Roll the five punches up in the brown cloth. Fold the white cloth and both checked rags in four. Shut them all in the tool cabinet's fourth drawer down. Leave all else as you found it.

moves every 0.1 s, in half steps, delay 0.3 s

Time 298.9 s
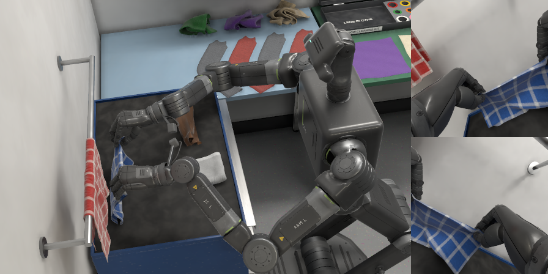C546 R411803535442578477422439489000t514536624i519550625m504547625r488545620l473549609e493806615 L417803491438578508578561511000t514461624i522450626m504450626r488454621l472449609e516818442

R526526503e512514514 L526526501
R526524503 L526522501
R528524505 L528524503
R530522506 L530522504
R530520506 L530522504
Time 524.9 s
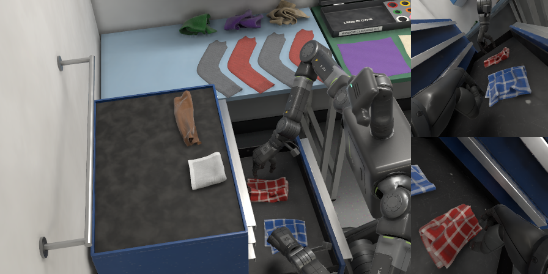C546 R531915592500600500405500468033t515514625i515580626m507543574r490540566l479539559e585824660 L540911509486593535536537415000t521456581i517453624m506456574r490460566l478461560e588853405

R512514492500510500500
R508510492500508500500
hold
R502500498
hold
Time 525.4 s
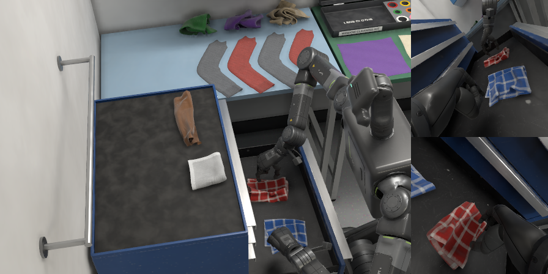C546 R535919590500600500402500480033t515514625i515580626m507543574r490540566l479539559e582830659 L540911509486593535536537415000t521456581i517453624m506456574r490460566l478461560e588853405

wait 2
R500502500
R500506500
R500508500
R502510500
R502510500
R502510500
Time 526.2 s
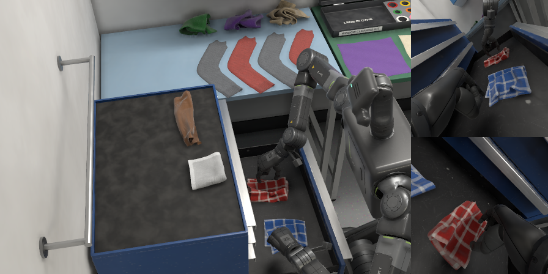C546 R535921590500600500402500481033t515514625i515580626m507543574r490540566l479539559e582831658 L540911509486593535536537415000t521456581i517453624m506456574r490460566l478461560e588853405

R500510500
R500510500
R500510498
R500510498
R500510500
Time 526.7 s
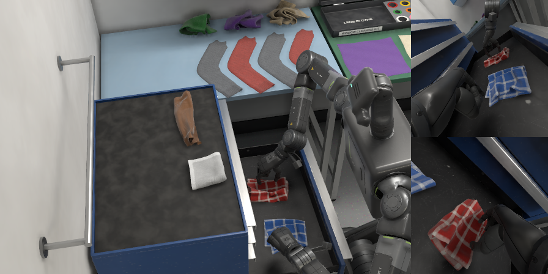C546 R535924590500600500402500481033t515514625i515580626m507543574r490540566l479539559e582833658 L540911509486593535536537415000t521456581i517453624m506456574r490460566l478461560e588853405

R500510500
R502508500
R502506500e492502496
R500504500502502500500
R500498500500500500500
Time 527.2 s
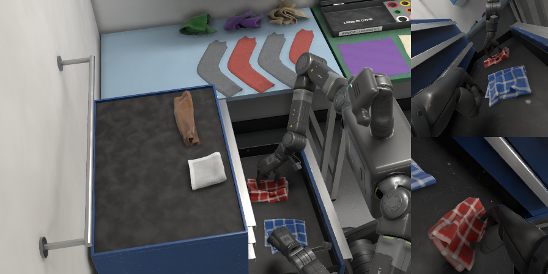C546 R535927590500600500402500481033t515514625i515580626m507543574r490540566l479539559e581834657 L540911509486593535536537415000t521456581i517453624m506456574r490460566l478461560e588853405

R502498500500500500500
hold
hold
hold
Rt501499500
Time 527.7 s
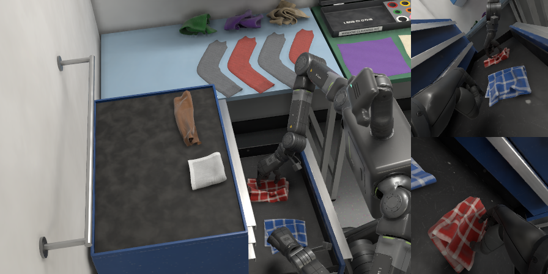C546 R535927590500600500402500481033t515514625i515580626m507543574r490540566l479539559e580834657 L540911509486593535536538415000t521456581i517453624m506456574r490460566l478461560e588853404

Rt501499499
R502500502
R502500508
R504500514t500499500
R506500520
R508500522500498500500
R508500522i499501500
R508500520t499499501
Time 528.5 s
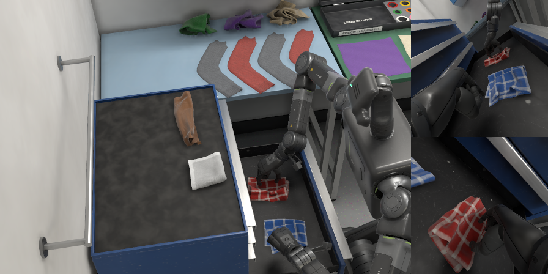C546 R536927591500600500402500481033t516513624i515580626m507543574r490540566l479539559e581834657 L540911509486593535536538415000t521456581i517453624m506456574r490460566l478461560e588853404

R510500520500498500500
R510500520
R508502522i500500499
R508500520500498500500t498499500
R508500522
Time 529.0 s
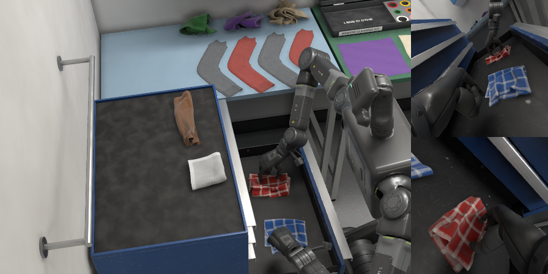C546 R538927596500600500402500480033t516513624i515580626m507543574r490540566l479539559e584830659 L540911509486593535536538415000t521456581i517453624m506456574r490460566l478461560e588853404

R508500522
R508500522i500500501
R508500522500498500500
R506500520
R506500520
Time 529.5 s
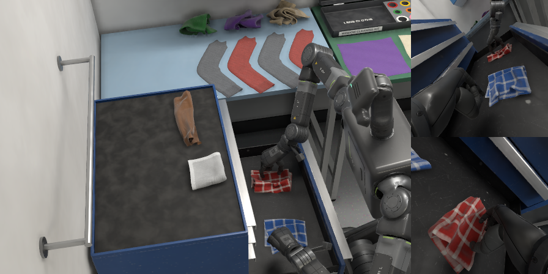C546 R540927602501600500402500479033t515513625i515580625m507543574r490540566l479539559e586826660 L540911509486593535536538415000t521456581i517453624m506456574r490460566l478461560e588853404

R508500522500498502500
R508500520i501500500
R506500516
R504500512
R502500508500498500500
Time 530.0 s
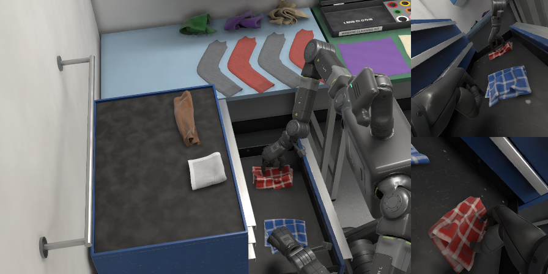C546 R541927606500600500402500478033t515513625i515580626m507543574r490540566l479539559e589822661 L540911509486593535536538415000t521456581i517453624m506456574r490460566l478461560e588853404

R502500504t500499499
Ri500501499
hold
Rt500499500
Ri499500500
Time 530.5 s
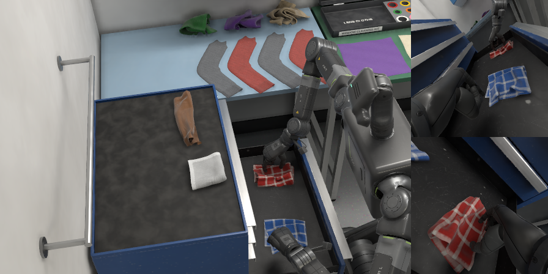C546 R543927609500600500403500477033t515513624i516580626m507543574r490540566l479539559e590820662 L540911509486593535536538415000t521456581i517453624m506456574r490460566l478461560e588853404

R500492498t500506501i499494501
R500478496t500511501i500489501 L500500500
R502458490t500511500i500488500 L500504502
R503442478500496502500t500511500i500487500 L498506504
R507440462500490502500t500510500i500494500 L498506504
R513454444500482502500t500508500i500494500 L498506504
R516472430498478502500t500504500 L498506504
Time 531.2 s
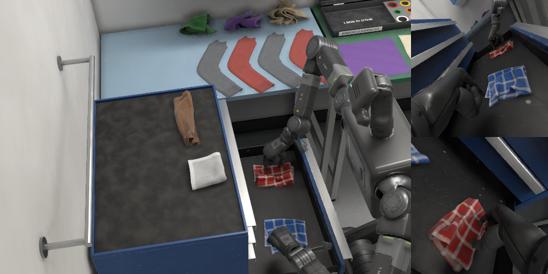C546 R543924609500600500403500477020t515522624i515571626m507543574r490540566l479539559e591817662 L540911509486593535536537415000t521456581i517453624m506456574r490460566l478461560e588853405

R518482424498476504500t500501499i500495499 L498506504
R518486424498474504500t501506498i502491498m500500499r500501498l500501499 L498506504
R518486422498474504500t500501500i500499500m500500501r500501500l500501500 L498508504
R518486422498474504500i500503501l500500501 L498508504500502500500
R518486422498474504500i499504501r500500501 L498508504
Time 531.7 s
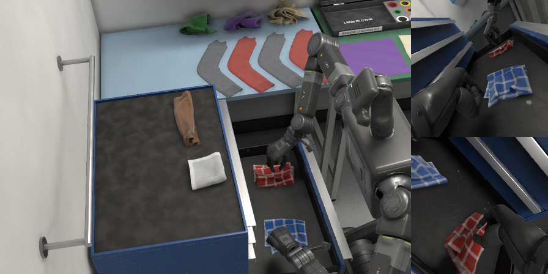C546 R546914596498600499407498464005t515532624i515561625m507543574r490540566l479539559e591816662 L539913510486593535536537415000t521456581i517453624m506456574r490460566l478461560e587855406

R518486424496474504500 L498506504500502500500
R518486424496476504500 L496506504500502500500
R518490424498476504500 L496504504
R518494422498474504500e463556477 L496506504500502500500
R516500424496472504500e461554473 L498506504500504500500
